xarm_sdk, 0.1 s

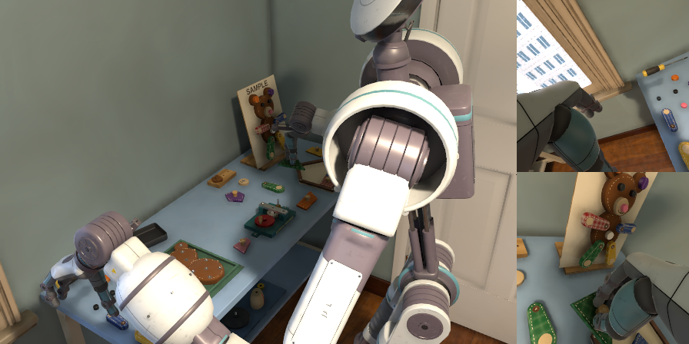R 451 -609 109, 3 1 -100, 40 -92 0, 9, tips 21 42 153, 34 70 154, 9 73 154. L 624 397 241, 0 0 -100, -100 0 0, 119, tips 21 13 152, 30 -130 154, 6 -130 154. Base. Camera -65 1046 1045, 32 -81 -50, -94 -34 -4
right.set_servo_cartesian([450.8, -608.9, 108.8, 179.8, -1.6, 23.5])
right.set_gripper_position(67)
right.move_thumb(21.3, 41.6, 152.9)
right.move_index(33.7, 70.1, 154.2)
right.move_middle(9.0, 72.7, 154.0)
left.set_servo_cartesian([624.1, 396.9, 241.1, -180.0, -0.1, -90.0])
left.set_gripper_position(850)
left.move_thumb(21.4, 13.5, 151.9)
left.move_index(30.0, -129.6, 153.6)
left.move_middle(5.8, -130.1, 154.5)
base.move(0.0, 0.0, 0.0)

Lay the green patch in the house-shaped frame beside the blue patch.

right.set_servo_cartesian([413.1, -665.5, 105.4, 179.6, -0.7, 7.3])
right.set_gripper_position(0)
right.move_thumb(22.4, 50.0, 150.8)
right.move_index(32.8, 66.2, 153.1)
right.move_middle(8.8, 68.1, 152.2)
left.set_servo_cartesian([624.2, 396.7, 240.7, -180.0, 0.0, -90.0])
